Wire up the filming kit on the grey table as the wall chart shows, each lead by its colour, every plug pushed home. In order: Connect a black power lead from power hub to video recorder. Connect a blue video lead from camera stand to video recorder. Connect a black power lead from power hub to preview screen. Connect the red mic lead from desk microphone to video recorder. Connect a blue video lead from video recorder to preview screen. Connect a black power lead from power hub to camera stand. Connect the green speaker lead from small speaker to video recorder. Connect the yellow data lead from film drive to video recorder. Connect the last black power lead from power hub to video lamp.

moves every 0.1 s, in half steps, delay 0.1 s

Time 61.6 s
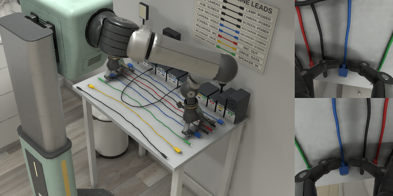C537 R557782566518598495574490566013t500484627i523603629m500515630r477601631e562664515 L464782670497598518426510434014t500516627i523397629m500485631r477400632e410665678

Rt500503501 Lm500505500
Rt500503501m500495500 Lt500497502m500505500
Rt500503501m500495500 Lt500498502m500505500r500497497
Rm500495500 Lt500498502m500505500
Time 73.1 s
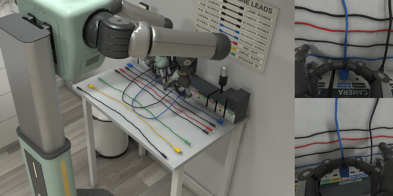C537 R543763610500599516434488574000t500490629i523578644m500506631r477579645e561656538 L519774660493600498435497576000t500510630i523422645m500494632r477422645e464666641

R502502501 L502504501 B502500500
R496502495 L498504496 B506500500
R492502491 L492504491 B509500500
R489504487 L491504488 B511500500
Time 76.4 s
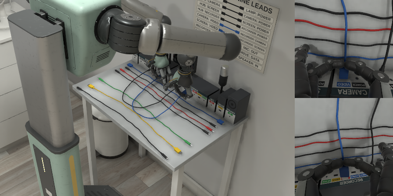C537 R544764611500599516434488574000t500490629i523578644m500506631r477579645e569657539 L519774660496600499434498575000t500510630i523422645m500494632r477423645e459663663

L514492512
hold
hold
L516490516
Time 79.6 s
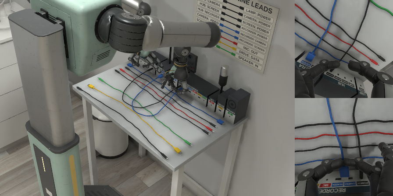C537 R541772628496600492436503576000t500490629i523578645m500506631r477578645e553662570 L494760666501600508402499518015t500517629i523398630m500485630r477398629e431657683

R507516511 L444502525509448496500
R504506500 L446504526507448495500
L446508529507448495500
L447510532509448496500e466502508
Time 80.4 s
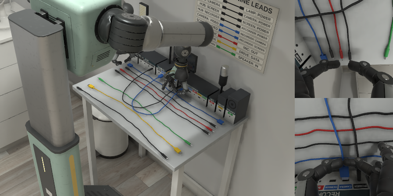C537 R542774630496600492436503576000t500490629i523577645m500506631r477578645e551664573 L471765679497598519418508443015t500517629i523398630m500485630r477398629e412660686

L477518512505472499500
L491506504503486499500
hold
L499498497
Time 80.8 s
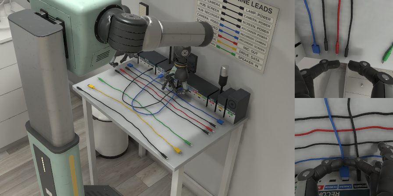C537 R542774630496600492436503577000t500490629i523577645m500506631r477578645e551664573 L468767681495598521427510433015t500517629i523398630m500485630r477398629e410662686

hold
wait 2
R500498496 L502496497
hold
hold
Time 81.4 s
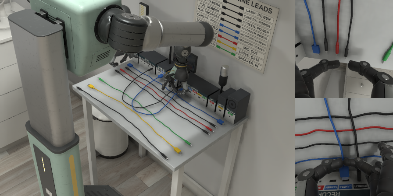C537 R542774630496600492436503577000t500490629i523577645m500506631r477578645e551664572 L469767681495598521426510433015t500517629i523398630m500485630r477398629e410662686

hold
R502498501498500503500
R505498503497500505500
R505500503498500503500
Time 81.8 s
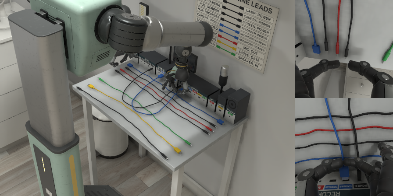C537 R542774630494599491436503576000t500490629i523577645m500506631r477578645e550664574 L469767681495598521426510433015t500517629i523398630m500485630r477398629e410662686

R504502500
R503502499
R503500499
R503498502
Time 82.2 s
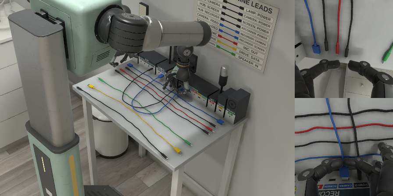C537 R543775631493599491436503576000t500490629i523577645m500506631r477578645e549664574 L469767681495598521426510433015t500517629i523398630m500485630r477398629e410662686

R505498503
Rt500507496
Rt500508495m500487491
Rt500509494m500485490
R504496500t500511493m500483488
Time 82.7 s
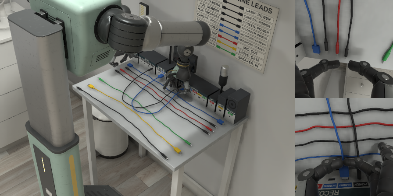C537 R543775631493599491435503576000t500490629i523577645m500506631r477578645e548664575 L469767681495598521426510433015t500517629i523398630m500485630r477398629e410662686

R504496500503500499500t500512492m500481486
R505496503506498494500t500513491m500480485
R507494504510498490500
R511494509508498491500
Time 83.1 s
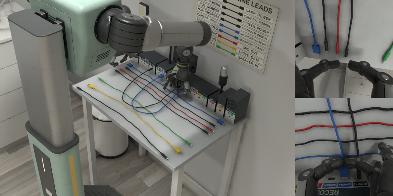C537 R544774632497600494435502576000t500490629i523577645m500506631r477578645e550664573 L469767681495598521426510433015t500517629i523398630m500485630r477398629e410662686

R516494509
R517492514
R519492515
R519494515
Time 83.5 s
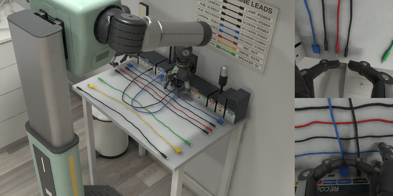C537 R545774633498600494434503575000t500490629i523577645m500506632r477578645e550664574 L468767681495598521426510433015t500517629i523398630m500485630r477398629e410662686

R522494515
R522492515
hold
R514494508
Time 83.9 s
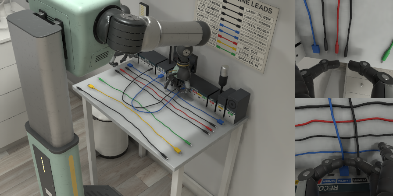C537 R545774633498600494434503575000t500490629i523577645m500506632r477578645e549664575 L468767681495598521426510433015t500517629i523398630m500485630r477398629e411662686

R505496503
R499498497 L501500498
R496498495
hold
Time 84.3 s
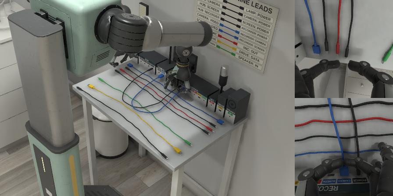C537 R545774633499600495434503575000t500490629i523577645m500506632r477578645e550664573 L469767681495598521426510433015t500517629i523398630m500485630r477398629e411662686

hold
R498498496t500512492m500481486
Rt500508494i500506497m500487490r500506497
Rt500500498i500516491m500499496r500517491
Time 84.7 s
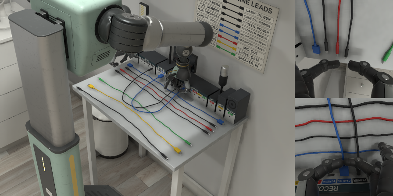C537 R545774633499600495434503575000t500490629i523578645m500506632r477578645e551664573 L469767681495598521426510433015t500517629i523398630m500485630r477398629e410662686

Rt500494500i500519489m500508499r500520488
Rt500493500i500517489m500509499r500517489
Rt500493500i500512491m500510500r500512491
Rt500496500i500507494m500505500
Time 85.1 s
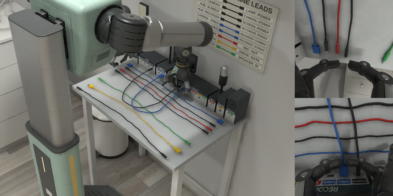C537 R544774632499600495434503575010t500485629i523597634m500513630r477597633e550664573 L469767681495598521426510433015t500517629i523398630m500485630r477398629e410662686

Rt500499500m500501500
R500496496i500502498
R497482494i500502498
R493464489e514478492
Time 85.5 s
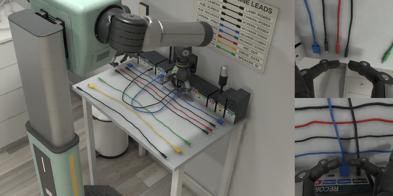C537 R544773632499600495434503575014t500483629i523601631m500515630r477602629e551663572 L469767681495598521426510433015t500517629i523398630m500485630r477398629e410662686

R488452472502502501500e528470479
R487450454500508500500
R495458440502526497500
R509468432504544493500
